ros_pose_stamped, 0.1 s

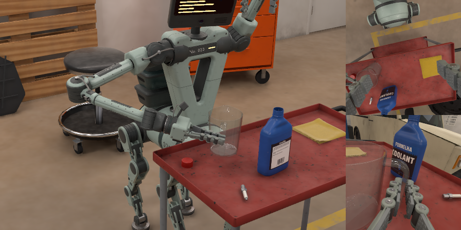R 612 -271 898, 66 72 -21, 73 -69 -4, 8. L 405 40 1229, 0 0 -100, 0 100 0, 116. Camera 1963 -1329 1787, -76 49 -42, 54 84 1
right_pose: {position: {x: 0.6117, y: -0.2712, z: 0.8981}, orientation: {x: -0.718, y: -0.295, z: -0.571, w: 0.265}}
right_gripper: {position: 0.0085}
left_pose: {position: {x: 0.4054, y: 0.0405, z: 1.2292}, orientation: {x: 0.000, y: 1.000, z: 0.000, w: 0.001}}
left_gripper: {position: 0.1160}

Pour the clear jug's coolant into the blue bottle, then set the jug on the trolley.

right_pose: {position: {x: 0.6117, y: -0.2710, z: 0.8974}, orientation: {x: -0.718, y: -0.295, z: -0.572, w: 0.265}}
right_gripper: {position: 0.0000}
left_pose: {position: {x: 0.4055, y: 0.0404, z: 1.2291}, orientation: {x: 0.000, y: 1.000, z: 0.000, w: 0.001}}
